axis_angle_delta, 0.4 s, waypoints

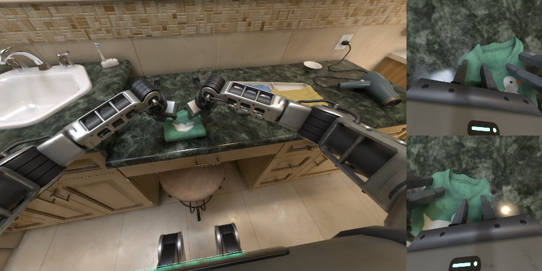R 574 -33 25, 45 29 -85, 54 -84 0, 29. L 575 68 25, 47 -15 -87, -30 -95 0, 30. Base. Head -8 50. Camera 116 -11 430, 64 -9 -77, -14 -99 0

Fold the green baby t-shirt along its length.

right position: 10.7 -0.9 0.9; rotation: 0.51 -0.86 0.01 9.4
left position: 10.3 -0.7 0.9; rotation: -0.29 -0.96 -0.01 9.6
base: 0.0 0.0 0.0
head: -0.1 0.1
